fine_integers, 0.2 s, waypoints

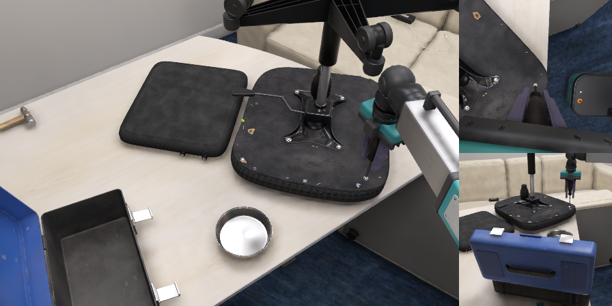R 683 -279 148, 0 0 -100, -99 13 0, 32. Camera 239 413 1070, 56 -33 -76, -54 -84 -3
68309,-27935,14796,-20715,23612,10,3181

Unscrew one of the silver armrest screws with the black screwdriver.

68343,-27992,14573,-29584,10613,38,0
